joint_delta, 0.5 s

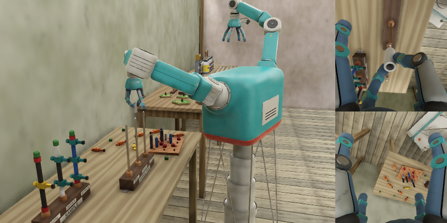R joints -1 145 17 67 141 -116 -91, 316 -480 616, 0 0 -100, 0 100 0, 126, tips 0 -73 123, 72 0 123, 0 72 123, -72 0 123. L joints 120 90 -105 116 -65 85 -63, 383 352 366, 0 0 -100, -29 -96 0, 12, tips 0 13 123, 75 0 122, 0 -13 123, -83 0 119. Torso joints 430. Base. Camera -605 1328 728, 61 -74 -28, -78 -63 -2

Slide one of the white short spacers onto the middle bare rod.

L438500485529458429508488t500494497i504500499m500507497r496500497 B500500500
